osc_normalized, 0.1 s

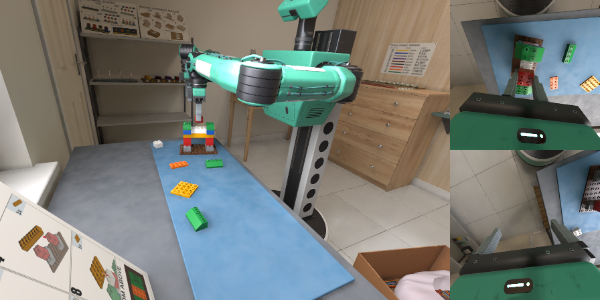R 463 -320 191, 0 -1 -100, 18 98 -1, 110. L 499 -48 158, 0 0 -100, 26 97 0, 30. Base. Camera 777 787 401, -40 -82 -40, -91 42 6

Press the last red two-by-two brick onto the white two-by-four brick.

[0.000, 0.000, 0.000, 0.000, 0.000, 0.000, -1.00, -0.003, 0.002, -0.007, 0.000, 0.000, 0.000, 0.67, 0.000, 0.000, 0.000]
